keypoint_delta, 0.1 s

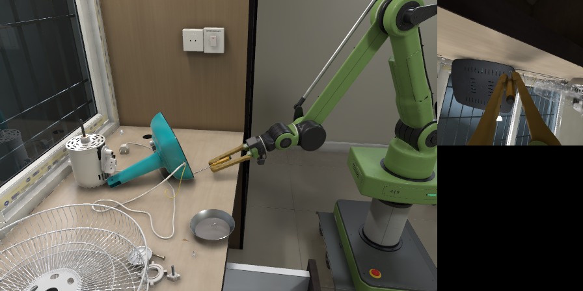R -17 560 925, -92 36 -17, 31 38 -87, 8. Camera 606, 0 46 89, 100 0 0

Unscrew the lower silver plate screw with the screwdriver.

R499500500502498491499500510
